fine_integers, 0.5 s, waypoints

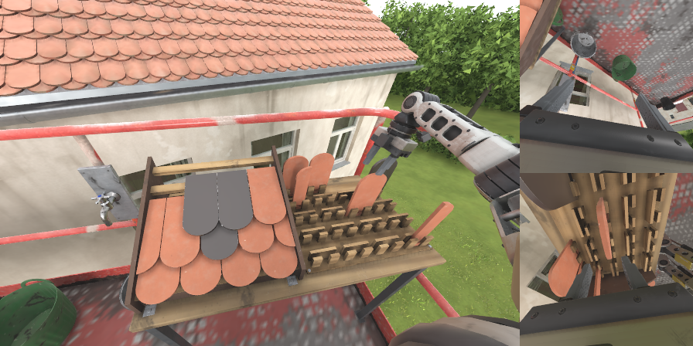R 439 -565 250, 6 22 -97, -99 14 -3, 52. L 365 425 402, 29 25 -93, -36 92 13, 110. Base. Head -21 37. Camera 121 -30 591, 75 -28 -61, -35 -94 0
43947,-56459,25012,-19276,22225,1877,5242,36522,42496,40152,-4751,27525,2802,11000,0,0,0,-3585,6508

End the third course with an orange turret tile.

43119,-58518,24874,-19141,22807,2060,5242,36523,42500,40149,-4673,27562,2784,11000,-30,0,0,-3467,6481
